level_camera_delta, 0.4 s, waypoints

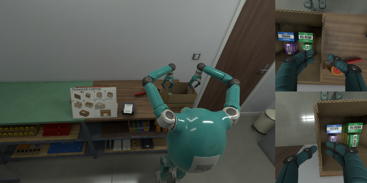R 600 898 1128, -1 100 -1, -100 -1 -7, 22, tips 0 -20 144, 12 20 146, -12 19 146. L 328 901 1106, 0 100 0, -100 0 -7, 35, tips 0 26 145, 12 -26 146, -12 -26 146. Base. Camera 1135, 3 66 75, 100 -4 0

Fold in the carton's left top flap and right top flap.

R495529500500500500504t500497502i500501501m500502501 L506529501500500500492t500495499i500504499m500503500 B500500500
